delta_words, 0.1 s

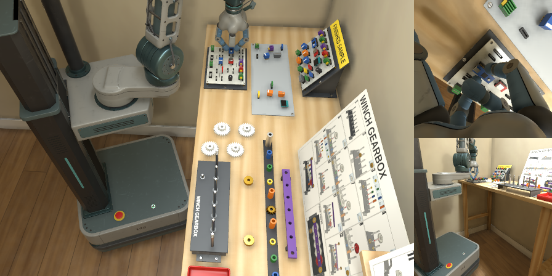R 86 878 1073, 0 100 0, -6 0 -100, 85, tips 0 -127 135, 18 0 158, 0 -23 105, -17 0 158. Base. Camera 1725, -1 81 59, 100 1 0

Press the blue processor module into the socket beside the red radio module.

R down 1 close 1t500500500i499500500m500500500r501500500 B500500500
